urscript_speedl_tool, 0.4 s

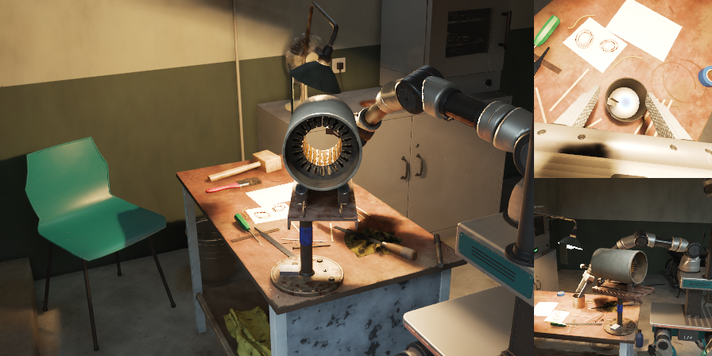R 165 764 1829, -38 86 34, 66 0 75, 88. Camera 868, -2 37 93, 100 4 0

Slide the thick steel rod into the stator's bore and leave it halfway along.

speedl(in_tool([0.007, 0.006, -0.051, -0.03, 0.00, 0.05]), a=5)
rq_move(80)
